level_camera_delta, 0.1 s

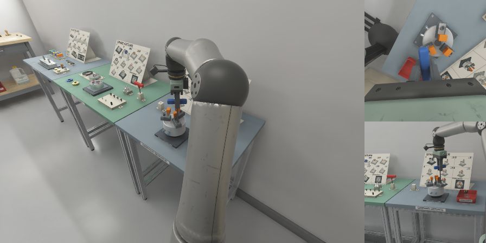R -21 391 628, 0 100 0, -1 0 100, 17. Camera 607, 0 61 79, 100 0 0

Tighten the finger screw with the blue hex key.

R500501499500550500491
